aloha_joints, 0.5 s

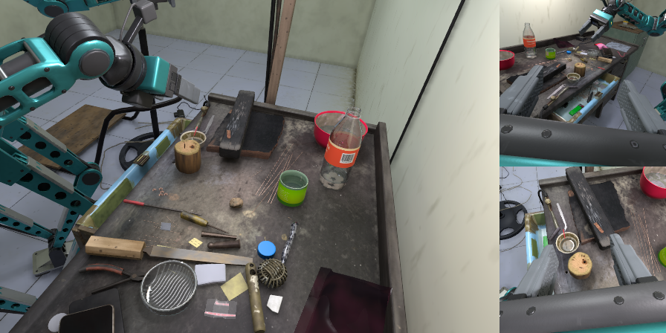R joints -30 52 36 126 -97 60 -35, 396 -350 196, 67 43 -61, 63 -77 15, 66. L joints 41 30 -25 74 125 -87 99, 492 113 247, -15 -99 -7, -99 16 -7, 94. Torso joints 134. Camera 241 -877 466, 41 66 -63, 87 -48 7
[0.708, 0.523, -0.440, 1.289, 2.177, -1.518, 1.734, 1.00, -0.516, 0.910, 0.624, 2.200, -1.691, 1.040, -0.615, 0.70, 0.134]

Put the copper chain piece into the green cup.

[0.708, 0.522, -0.441, 1.287, 2.177, -1.519, 1.733, 1.00, -0.007, 1.259, 0.003, 1.947, -1.586, 1.069, -0.639, 0.58, 0.134]
